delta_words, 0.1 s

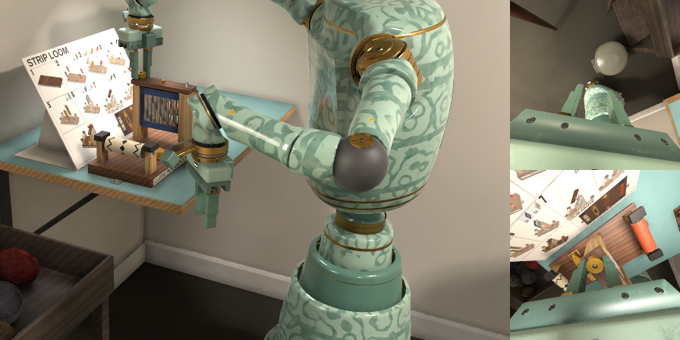R -265 533 1791, 0 100 0, 69 0 72, 29. L -49 617 1171, 0 100 0, -40 0 91, 43. Base. Camera 741, 3 40 91, 100 -7 0

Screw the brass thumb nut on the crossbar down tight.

R right 1 cw 27 close 5 L right 0 B500500500
